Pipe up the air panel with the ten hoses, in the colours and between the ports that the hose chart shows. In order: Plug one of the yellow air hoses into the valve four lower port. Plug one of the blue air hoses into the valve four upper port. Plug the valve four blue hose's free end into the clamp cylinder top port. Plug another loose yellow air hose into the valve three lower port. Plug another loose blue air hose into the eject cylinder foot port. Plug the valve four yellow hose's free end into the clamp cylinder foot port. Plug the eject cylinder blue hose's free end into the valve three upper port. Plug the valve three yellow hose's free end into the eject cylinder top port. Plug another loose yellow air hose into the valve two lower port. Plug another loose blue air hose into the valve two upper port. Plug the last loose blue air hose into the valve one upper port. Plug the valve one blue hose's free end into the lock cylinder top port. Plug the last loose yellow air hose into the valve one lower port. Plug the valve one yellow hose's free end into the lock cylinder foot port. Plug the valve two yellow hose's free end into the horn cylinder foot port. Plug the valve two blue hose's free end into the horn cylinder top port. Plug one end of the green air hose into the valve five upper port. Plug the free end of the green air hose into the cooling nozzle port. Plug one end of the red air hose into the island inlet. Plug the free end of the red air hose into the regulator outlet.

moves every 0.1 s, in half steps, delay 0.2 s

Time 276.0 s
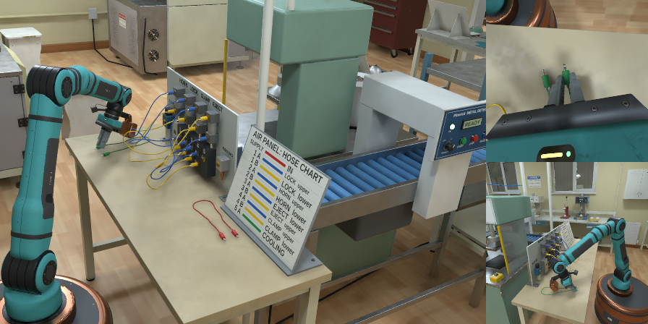C526 R354735759468588465427500568012

R500346508499548502500
R501344504499558502500
R502346501500564500500
R505350491500572500500
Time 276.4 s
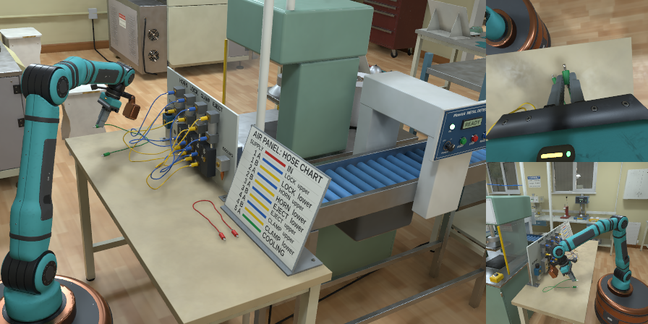C526 R355710761459588475447500585012

R509356482502580501500
R516366465501586502500
R522378452501590502500
R531396436499594502500
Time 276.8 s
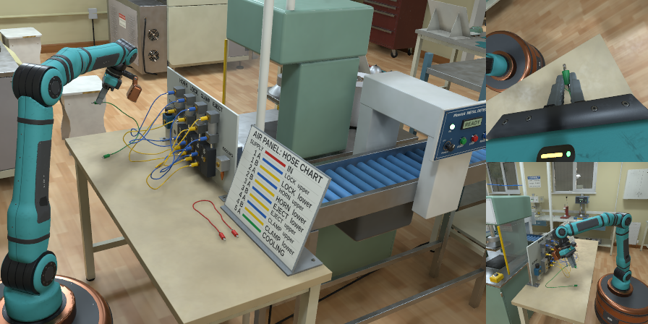C526 R356685759452588496491500600012

R536412423500596500500
R546430409500596500500
R551442400502594499500
R560456390501592498500
